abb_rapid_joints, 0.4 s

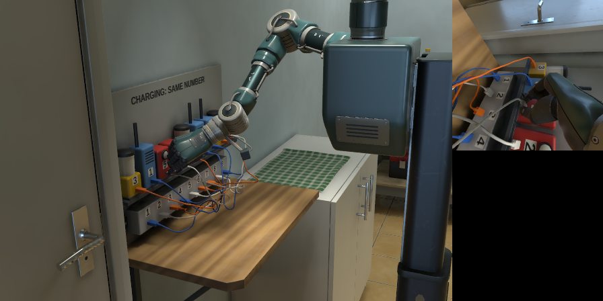R joints 106 33 -139 115 -11 -32 65, 561 -22 183, 70 -6 -71, 16 98 8, 0, tips 16 37 124, 17 59 126, 7 46 63, -10 43 55, -22 42 51. Torso joints 822. Base. Camera -146 1043 625, 43 -85 -29, -90 -44 -3
MoveAbsJ [106.1,33.2,-139.3,114.9,-11.3,-31.8,64.7], vmax, fine, tool0;
g_MoveTo 0.2;
Set_thumb [15.6,37.0,124.4];
Set_index [16.5,58.8,126.0];
Set_middle [6.8,45.6,62.8];
Set_ring [-9.9,42.9,55.5];
Set_little [-21.8,41.8,50.7];
Set_torso [822.2];
Set_base [0.0,0.0,0.0];

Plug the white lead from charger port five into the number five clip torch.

MoveAbsJ [104.3,35.6,-137.2,113.0,-12.1,-26.9,62.5], vmax, fine, tool0;
g_MoveTo 0.0;
Set_thumb [19.6,70.0,108.4];
Set_index [22.5,25.8,109.0];
Set_middle [6.8,45.1,63.1];
Set_ring [-10.1,42.7,55.6];
Set_little [-21.1,40.9,51.4];
Set_torso [826.2];
Set_base [0.1,0.1,0.0];
